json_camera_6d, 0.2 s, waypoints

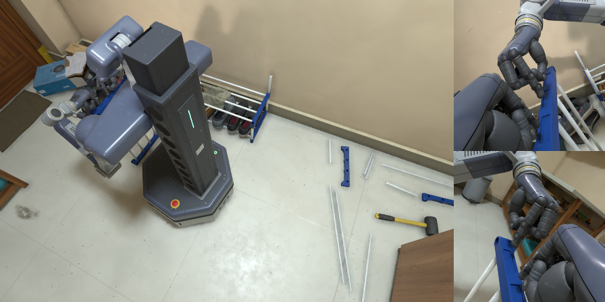R -595 -287 1307, -24 73 63, -74 28 -61, 0, tips 21 43 81, 18 43 123, 6 44 74, -10 40 67, -22 38 60. L -628 -236 1281, 24 7 97, -19 98 -2, 0, tips 21 -43 81, 18 -44 123, 7 -43 74, -10 -40 66, -23 -39 60. Base. Camera 1586, -5 -48 -88
{"right": {"position": [-0.595, -0.287, 1.307], "rotation": [0.627, 0.618, -0.474, -0.739, 0.281, -0.612], "gripper": 0.000, "thumb": [0.021, 0.043, 0.081], "index": [0.018, 0.043, 0.123], "middle": [0.006, 0.044, 0.074], "ring": [-0.010, 0.040, 0.067], "little": [-0.022, 0.038, 0.060]}, "left": {"position": [-0.628, -0.236, 1.281], "rotation": [0.950, 0.182, -0.253, -0.193, 0.981, -0.019], "gripper": 0.000, "thumb": [0.021, -0.043, 0.081], "index": [0.018, -0.044, 0.123], "middle": [0.007, -0.043, 0.074], "ring": [-0.010, -0.040, 0.066], "little": [-0.023, -0.039, 0.060]}, "base": [0.000, 0.000, 0.000]}

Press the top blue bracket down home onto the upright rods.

{"right": {"position": [-0.576, -0.319, 1.326], "rotation": [0.642, 0.606, -0.470, -0.729, 0.293, -0.619], "gripper": 0.000, "thumb": [0.022, 0.044, 0.080], "index": [0.018, 0.043, 0.123], "middle": [0.006, 0.044, 0.074], "ring": [-0.010, 0.040, 0.067], "little": [-0.022, 0.038, 0.060]}, "left": {"position": [-0.614, -0.260, 1.295], "rotation": [0.932, 0.233, -0.277, -0.245, 0.969, -0.009], "gripper": 0.000, "thumb": [0.021, -0.044, 0.081], "index": [0.017, -0.045, 0.123], "middle": [0.007, -0.043, 0.074], "ring": [-0.010, -0.040, 0.067], "little": [-0.022, -0.039, 0.060]}, "base": [0.000, 0.000, 0.000]}
